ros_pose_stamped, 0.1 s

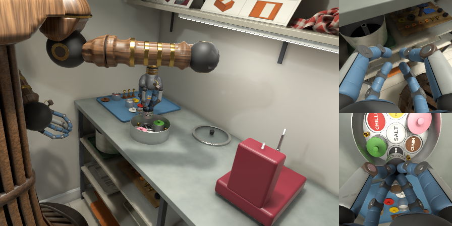R 548 -314 952, 0 0 -100, 0 100 0, 9, tips 0 -13 178, 17 1 179, 0 16 179, -12 0 178. L 350 66 763, 57 -66 -49, -32 -73 60, 29, tips 0 25 178, 24 0 178, 0 -24 178, -24 0 178. Base. Camera -539 -890 1495, 84 35 -42, 43 -89 12
right_pose: {position: {x: 0.5477, y: -0.3141, z: 0.9519}, orientation: {x: 0.000, y: -1.000, z: 0.000, w: 0.000}}
right_gripper: {position: 0.0091}
right_thumb: {thumb_x: 0.0000, thumb_y: -0.0130, thumb_z: 0.1782}
right_index: {index_x: 0.0172, index_y: 0.0007, index_z: 0.1792}
right_middle: {middle_x: -0.0004, middle_y: 0.0157, middle_z: 0.1788}
right_ring: {ring_x: -0.0122, ring_y: 0.0001, ring_z: 0.1783}
left_pose: {position: {x: 0.3497, y: 0.0661, z: 0.7627}, orientation: {x: 0.863, y: -0.040, z: 0.347, w: 0.366}}
left_gripper: {position: 0.0291}
left_thumb: {thumb_x: 0.0000, thumb_y: 0.0246, thumb_z: 0.1785}
left_index: {index_x: 0.0241, index_y: 0.0000, index_z: 0.1785}
left_middle: {middle_x: 0.0000, middle_y: -0.0241, middle_z: 0.1785}
left_ring: {ring_x: -0.0243, ring_y: 0.0000, ring_z: 0.1785}
base: {forward: 0.0000, left: 0.0000, turn_left: 0.000}

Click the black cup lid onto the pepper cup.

right_pose: {position: {x: 0.5475, y: -0.3140, z: 0.9241}, orientation: {x: 0.000, y: -1.000, z: 0.000, w: 0.000}}
right_gripper: {position: 0.0000}
right_thumb: {thumb_x: 0.0000, thumb_y: -0.0013, thumb_z: 0.1715}
right_index: {index_x: -0.0027, index_y: 0.0004, index_z: 0.1681}
right_middle: {middle_x: 0.0012, middle_y: -0.0025, middle_z: 0.1684}
right_ring: {ring_x: 0.0047, ring_y: 0.0000, ring_z: 0.1675}
left_pose: {position: {x: 0.3500, y: 0.0661, z: 0.7626}, orientation: {x: 0.863, y: -0.040, z: 0.347, w: 0.366}}
left_gripper: {position: 0.0294}
left_index: {index_x: 0.0245, index_y: 0.0000, index_z: 0.1787}
left_middle: {middle_x: 0.0000, middle_y: -0.0245, middle_z: 0.1786}
left_ring: {ring_x: -0.0246, ring_y: 0.0000, ring_z: 0.1786}
base: {forward: 0.0002, left: 0.0000, turn_left: 0.001}
